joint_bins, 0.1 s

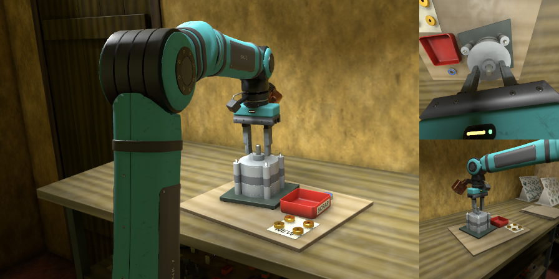R joints -12 8 93 0 79 11, 721 138 136, 0 0 -100, -1 100 0, 44. Camera -375 -445 509, 80 54 -26, 54 -84 -7

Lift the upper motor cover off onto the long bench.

128 128 129 128 127 128 102
